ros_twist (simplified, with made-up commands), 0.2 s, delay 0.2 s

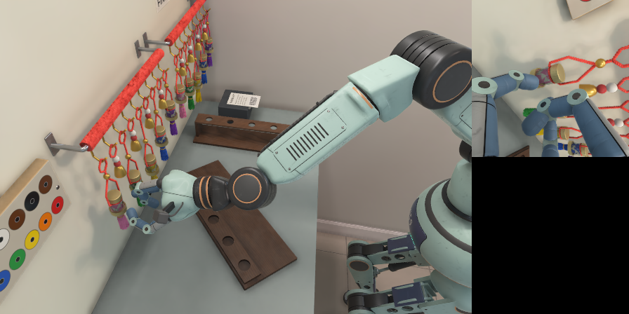R 715 316 1045, 95 8 -30, 23 -81 54, 34, tips 0 -25 137, -18 -11 95, -25 14 147. Base. Camera 418 679 1564, 16 -70 -69, -97 -23 0

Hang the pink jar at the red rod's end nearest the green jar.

twist: {linear: {x: -0.190, y: 0.084, z: 0.105}, angular: {x: 0.17, y: -0.56, z: -0.10}}
gripper: {position: 0.034}
thumb: {thumb_x: 0.000, thumb_y: 0.000, thumb_z: 0.000}
index: {index_x: 0.000, index_y: 0.000, index_z: 0.000}
middle: {middle_x: 0.000, middle_y: 0.000, middle_z: 0.000}
cmd_vel: {linear: {x: 0.000, y: 0.000}, angular: {z: 0.00}}
